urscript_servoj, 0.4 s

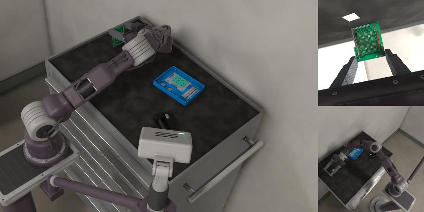R joints 12 64 40 67 43 55 71, 608 274 73, 0 94 -34, -100 0 0, 63. Camera -183 -699 1061, 49 45 -75, 74 -67 9
servoj([0.2109, 1.1084, 0.7051, 1.1607, 0.7495, 0.9664, 1.2362])
rq_move(109)

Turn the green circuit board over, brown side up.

servoj([0.1932, 1.0426, 0.6350, 1.1671, 0.6891, 0.9820, 1.3084])
rq_move(116)
